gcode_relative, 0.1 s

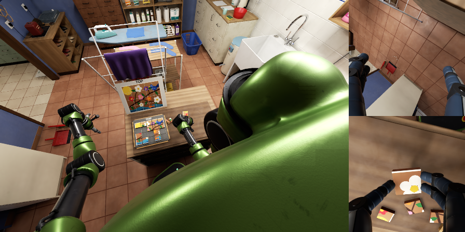R 329 -354 76, -1 -6 -100, 10 99 -6, 44, tips 0 -29 145, 12 31 147, -12 31 147. L 727 221 214, 48 0 -88, -88 0 -48, 126, tips 0 75 145, 12 -74 147, -12 -74 147. Base. Head -37 61. Camera 86 -39 987, 38 -29 -88, -60 -80 0

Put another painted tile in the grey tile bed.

T1 G91 G1 X13.8 Y21.0 Z-0.2 A-1.0 B-0.2 C8.7 S29.1
